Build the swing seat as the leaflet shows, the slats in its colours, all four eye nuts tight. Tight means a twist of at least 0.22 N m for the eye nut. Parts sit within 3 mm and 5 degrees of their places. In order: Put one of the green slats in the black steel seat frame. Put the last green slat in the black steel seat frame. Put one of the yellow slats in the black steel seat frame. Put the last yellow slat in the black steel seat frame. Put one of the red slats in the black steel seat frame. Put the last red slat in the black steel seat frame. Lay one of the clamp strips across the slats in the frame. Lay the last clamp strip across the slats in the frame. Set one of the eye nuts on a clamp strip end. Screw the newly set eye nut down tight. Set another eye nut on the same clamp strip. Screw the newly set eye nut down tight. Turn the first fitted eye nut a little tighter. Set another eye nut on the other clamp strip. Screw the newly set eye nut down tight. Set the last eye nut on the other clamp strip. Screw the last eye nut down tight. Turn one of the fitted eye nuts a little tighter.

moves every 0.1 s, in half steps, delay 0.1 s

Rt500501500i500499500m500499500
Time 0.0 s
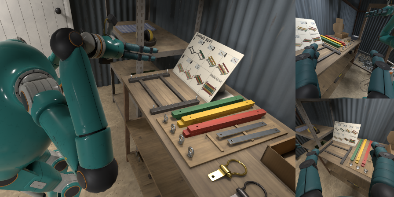C534 R493558403558529576579500439126t500425646i512574647m488574647e476604324 L443595493581507442443488419126t500575645i512426647m488426647e347645540

R503506508503502508500t500509500i500491500m500491500 L502516510497494503500
R507514522508504524500t500512500i500488500m500488500 L507538528495488506500
R509522538514508539500t500511499i500489499m500489499 L508566548491478508500
R514530550519512551500t500508499i500490499m500490499 L508592563488470513500
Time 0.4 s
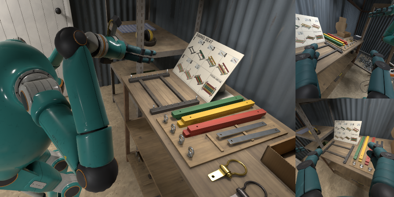C534 R494561408555534576576517437108t500437646i512562647m488562647e476601323 L445603499586509450452483414126t500575645i512426647m488426647e341649535

R515536556520516558500t500506500i500489500m500489500 L501608568487466518500
R513538557518520561500t500506500i500488500m500488500 L491616567488466519500
R510540557515524561500t500506500i500488500m500488500 L480618562491466519500
R509542556513526560500t500507500i500488500m500488500 L471618557493468520500
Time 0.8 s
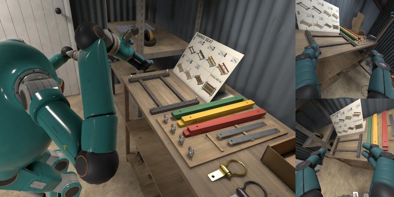C534 R497569420548548574549555432086t500445646i512548647m488548647e478592324 L443628514594517471477470407126t500575645i512426647m488426647e324655522

R509542553515530559500t500508500i500488500m500488500 L459620552494468522500e432514426
R507542552512534556500t500509500i500488500m500488500 L450618544496470523500e436510424
R506544548509540553500t500509500i500488500m500488500 L440618538497472524500
R505544542509544550500t500509500i500490500m500490500 L434612532500474524500
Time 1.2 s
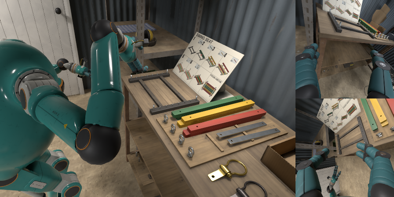C534 R498579431542562567503572431062t500455646i512534647m488534647e479577327 L432655524594533492504465406126t500575645i512426647m488426647e309657506

R506544538507548549500t500509500i500495500m500495500 L425612527500474527500
R509544532507550546500t500512500i500496500m500496500 L419606519500476527500
R509544526505554542500t500512500i500498500m500498500 L410602514502476525500
R508544521505556537500t500504499i500494499m500494499 L404596509502478525500
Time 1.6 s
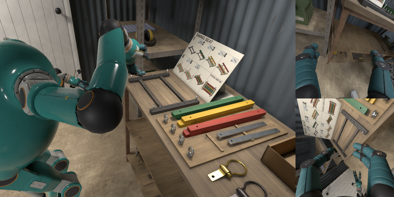C534 R500590438540574554453567442043t500468646i512528647m488528647e480562334 L414679529586550509527469409126t500575645i512426647m488426647e297653490

R511540515506558532500t500514496i500487497m500487497 L400590502502480528500
R513540509506560529500t500506499i500497499m500497499 L396586496502482528500
R517538502507564525500t500500501i500504501m500504501 L392580492502484528500
R518536498507566522500e503464545 L389572487502484531500e470466428
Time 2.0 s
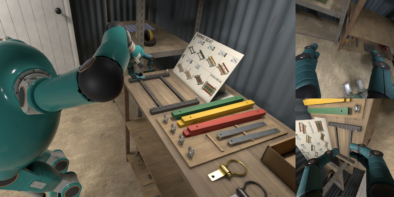C534 R503599440544582537420554475030t500475644i512522645m488522645e480550344 L390698528572567520545478414126t500575645i512426647m488426647e287646476

R519534493508566518500i500505501m500505501 L384566480502486531500e474464424
R521534489508566512500 L381560474503488530500e475458429
R522532482509566508500 L381552472503488530500
R523528477512566505500 L385544470502490528500
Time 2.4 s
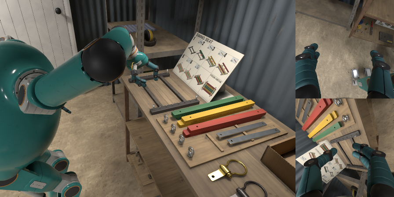C534 R508606437549585518413545521038t500472645i512527646m488527646e480544353 L363711523553580528557491418126t500575645i512426647m488426647e281637460

R523526475511566502500 L406532473500492524500
R524524473511564499500 L432522480500494518500
R521518476510554498500 L461514490501498511500
R514512481507538498500 L484506497
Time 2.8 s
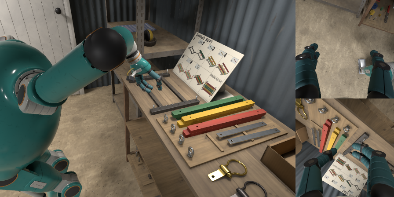C534 R513611431553585502432541561038t500472645i512527646m488527646e480541358 L347717518540587530561500421126t500575645i512426647m488426647e279631453

R508508488503522500500
hold
R500502500500502500500
R500500500
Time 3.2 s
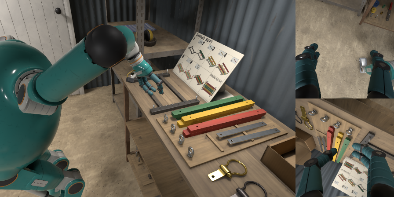C534 R514612429553585497439540568038t500472645i512527646m488527646e480541360 L347717518540587530561500421126t500575645i512426647m488426647e279630453

hold
B504498501
B513493502
B525487504
B536481506
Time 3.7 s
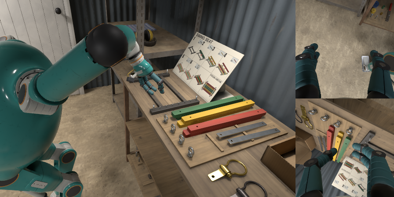C534 R517612430553585498439540568038t500472645i512527646m488527646e487541361 L350717519540586530561500421126t500575645i512426647m488426647e285631453

B545477507
B551474508
B554472509
B553473509
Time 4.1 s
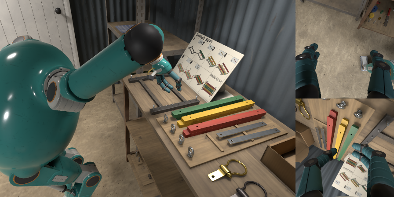C534 R540612438553585499437540567038t500472645i512527646m488527646e512541369 L371717523539587531563500422126t500575645i512426647m488426647e308631456

B549475508
B542479507
B532483506
B521489504
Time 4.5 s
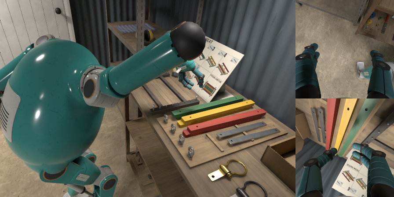C534 R562613446553585500435540565038t500472645i512527646m488527646e534541376 L391717527538587532565500424126t500575645i512426647m488426647e328631458

B509495502
hold
hold
hold
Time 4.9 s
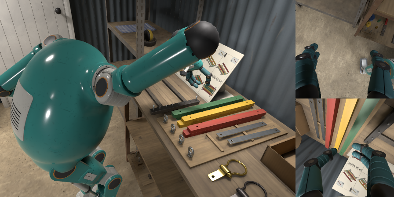C534 R566612448553585500435540565038t500472645i512527646m488527646e536541377 L395717528538587532565500424126t500575645i512426647m488426647e330631458

hold
hold
hold
hold
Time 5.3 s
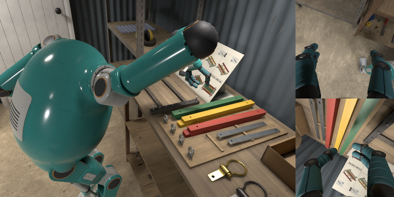C534 R566612448553585500435540565038t500472645i512527646m488527646e536541377 L395717528538587532565500424126t500575645i512426647m488426647e330631458

Re506508500
Re515522495
R500502500e522532493
Re521534495
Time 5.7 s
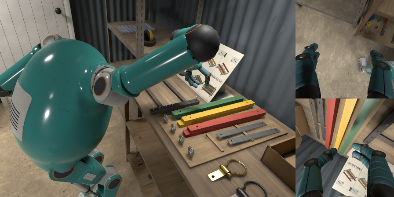C534 R566612448553585500435540565038t500472645i512527646m488527646e539545376 L395717528538587532565500424126t500575645i512426647m488426647e330631458

Re518530495
Re517530496
R499500501e517528496
Re515528498
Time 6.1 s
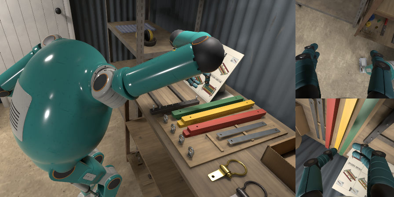C534 R566612448553585500435541565038t500472645i512527646m488527646e543551375 L395717528538587532565500424126t500575645i512426647m488426647e330631458

Re513526498
R500502500e513528498
Re511524499
R500502500501500501500e510524501
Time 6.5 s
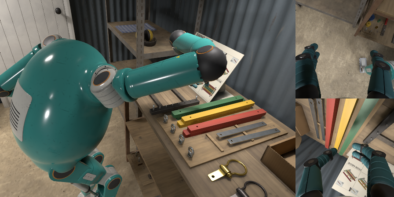C534 R566612448553585500435541565038t500472645i512527646m488527646e546557375 L395717528538587532565500424126t500575645i512426647m488426647e330631458

Re510526498
Re510528501
Re509524502
Re509524502
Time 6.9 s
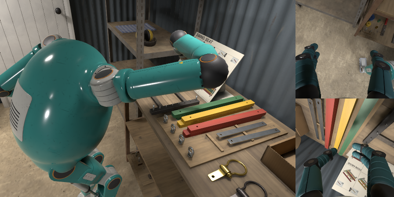C534 R566612448553585501435540565038t500472645i512527646m488527646e548563374 L395717528538587532565500424126t500575645i512426647m488426647e330631458

Re509526502
R499502499499500501500
hold
hold
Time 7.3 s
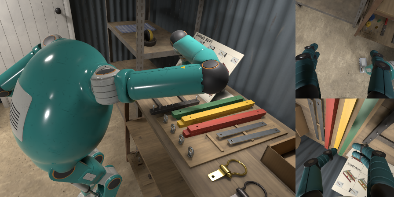C534 R566612448553585500435540565038t500472645i512527646m488527646e549566375 L395717528538587532565500424126t500575645i512426647m488426647e330631458

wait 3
R503498500
R505496497499500499500
R507496493499502499500
R508494491498502496500
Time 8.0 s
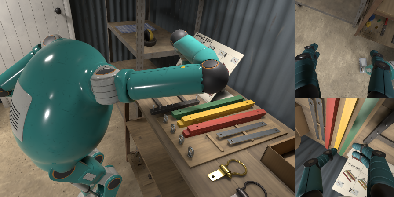C534 R567612447553585500435541564038t500472645i512527646m488527646e549566374 L395717528538587532565500424126t500575645i512426647m488426647e330631458

R511492491498502496500
R513490488497502497500e495490490
R516488485497502497500e492484488
R516486482498504496500e492486488
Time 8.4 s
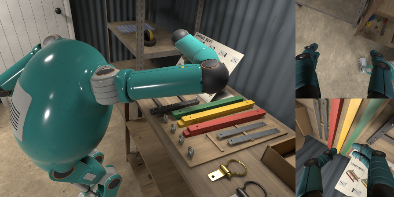C534 R569610445555583497437543565038t500472645i512527646m488527646e548564373 L395717528538587532565500424126t500575645i512426647m488426647e330631458

R519486479497504495500e492488488
R521486476496504496500e492490485
R523484475497506497500e491490484
R522484472498506496500e489488482
